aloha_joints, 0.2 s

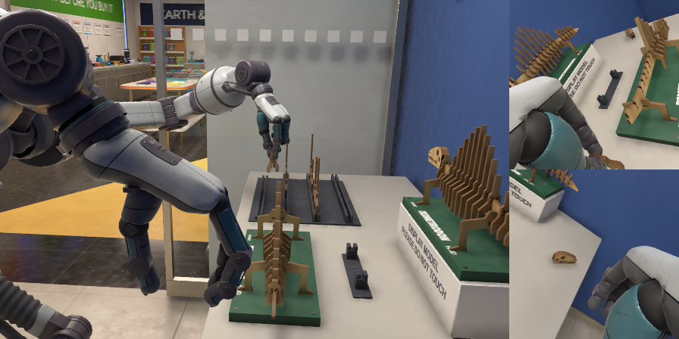R joints 124 87 -64 112 83 -79 25, 651 -519 249, 0 -1 -100, 100 0 0, 50, tips 22 23 153, 30 93 155, 6 94 154. L joints 112 64 -56 108 95 -71 -5, 729 263 203, 5 -7 -100, -67 74 -8, 0, tips 21 -46 153, 25 -68 155, 9 -56 78. Torso joints 283. Base. Camera 754 -917 489, -6 96 -28, 100 7 1
[1.962, 1.119, -0.986, 1.891, 1.661, -1.232, -0.084, 0.00, 0.021, -0.046, 0.153, 0.025, -0.068, 0.155, 0.009, -0.056, 0.078, 2.157, 1.517, -1.109, 1.949, 1.448, -1.377, 0.428, 0.42, 0.022, 0.023, 0.153, 0.030, 0.093, 0.155, 0.006, 0.094, 0.154, 0.283, 0.000, 0.000, 0.000]

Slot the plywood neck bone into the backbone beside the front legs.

[1.975, 1.021, -0.970, 1.837, 1.727, -1.279, -0.194, 0.00, 0.022, -0.052, 0.151, 0.026, -0.061, 0.152, 0.009, -0.056, 0.078, 2.157, 1.518, -1.109, 1.949, 1.450, -1.376, 0.427, 0.42, 0.022, 0.023, 0.153, 0.030, 0.094, 0.155, 0.006, 0.094, 0.154, 0.283, 0.000, 0.000, 0.000]
